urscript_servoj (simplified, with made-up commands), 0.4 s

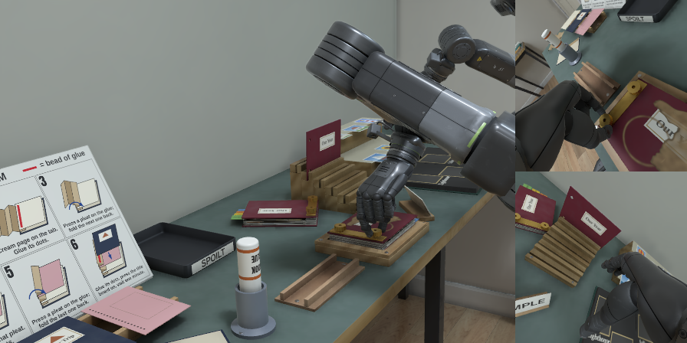R joints 93 74 -54 122 -103 90 -136, 457 -323 187, 0 0 -100, 100 0 0, 96, tips 15 -12 123, 21 106 124, 4 106 125, -13 107 122, -28 104 102. L joints 130 4 -115 114 105 -96 171, 378 52 61, 0 0 -100, -33 -94 0, 9, tips 16 -30 124, 16 -63 125, 7 -45 62, -11 -43 56, -22 -42 51. Torso joints 178. Base. Camera -94 1082 495, 57 -78 -26, -82 -57 -6
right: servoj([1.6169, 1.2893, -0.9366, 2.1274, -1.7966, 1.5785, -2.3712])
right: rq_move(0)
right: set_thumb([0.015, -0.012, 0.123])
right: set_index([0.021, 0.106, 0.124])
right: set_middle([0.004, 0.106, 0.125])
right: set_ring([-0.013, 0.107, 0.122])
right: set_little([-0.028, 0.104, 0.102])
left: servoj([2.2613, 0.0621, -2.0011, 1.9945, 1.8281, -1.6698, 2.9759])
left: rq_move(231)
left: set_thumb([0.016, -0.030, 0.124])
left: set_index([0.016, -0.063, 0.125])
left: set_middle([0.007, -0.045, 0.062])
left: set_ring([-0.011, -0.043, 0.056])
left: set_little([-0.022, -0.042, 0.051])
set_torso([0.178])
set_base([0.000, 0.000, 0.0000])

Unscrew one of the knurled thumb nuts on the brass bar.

right: servoj([1.6186, 1.2892, -0.9355, 2.1269, -1.7954, 1.5802, -2.3715])
left: servoj([2.2817, 0.0673, -2.0060, 2.0332, 1.7813, -1.6437, 2.9067])
left: rq_move(223)
left: set_thumb([0.016, -0.028, 0.124])
left: set_index([0.015, -0.066, 0.125])
left: set_ring([-0.010, -0.043, 0.056])
left: set_little([-0.021, -0.041, 0.052])
set_base([0.000, 0.000, 0.0001])
